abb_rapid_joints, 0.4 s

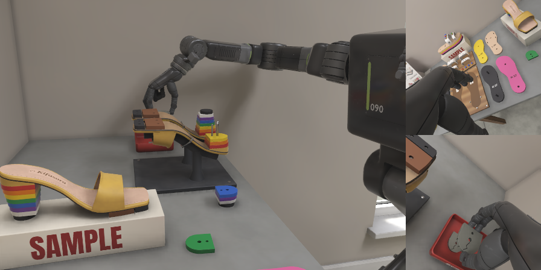R joints 111 89 -99 98 80 -60 18, 473 -521 125, 0 0 -100, 99 -11 0, 42, tips 15 17 124, 23 75 126, 6 75 125, -10 43 56, -22 42 51. L joints 120 71 -58 133 100 -107 63, 325 264 316, 0 0 -100, -100 0 0, 96, tips 15 12 123, 21 -106 124, 4 -106 125, -13 -107 122, -28 -104 102. Torso joints 215. Base. Camera 708 534 343, -32 -91 -27, -94 33 1
T_ROB_R: MoveAbsJ [110.8,89.4,-98.5,98.3,80.4,-59.9,17.9], vmax, fine, tool0;
T_ROB_R: g_MoveTo 42.4;
T_ROB_R: Set_thumb [15.0,17.3,124.3];
T_ROB_R: Set_index [23.4,74.8,125.7];
T_ROB_R: Set_middle [6.0,74.5,124.9];
T_ROB_R: Set_ring [-10.4,43.2,55.6];
T_ROB_R: Set_little [-22.0,41.8,50.7];
T_ROB_L: MoveAbsJ [120.0,70.6,-58.2,133.0,99.8,-106.8,62.7], vmax, fine, tool0;
T_ROB_L: g_MoveTo 96.0;
T_ROB_L: Set_thumb [15.1,12.0,123.1];
T_ROB_L: Set_index [21.1,-105.7,124.2];
T_ROB_L: Set_middle [4.0,-106.2,125.3];
T_ROB_L: Set_ring [-12.5,-106.9,121.5];
T_ROB_L: Set_little [-28.1,-104.4,102.2];
Set_torso [214.8];
Set_base [0.0,0.0,0.0];

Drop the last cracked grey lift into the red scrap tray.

T_ROB_R: MoveAbsJ [105.5,85.9,-103.4,80.3,91.3,-48.7,0.5], vmax, fine, tool0;
T_ROB_R: g_MoveTo 27.5;
T_ROB_R: Set_thumb [15.9,28.8,122.3];
T_ROB_R: Set_index [22.7,67.4,124.6];
T_ROB_R: Set_middle [5.6,69.4,124.2];
T_ROB_R: Set_ring [-10.6,43.5,55.5];
T_ROB_R: Set_little [-21.5,41.8,50.6];
T_ROB_L: MoveAbsJ [119.6,70.8,-58.4,133.3,99.5,-106.4,62.6], vmax, fine, tool0;
Set_torso [217.0];
Set_base [-0.1,0.0,0.0];
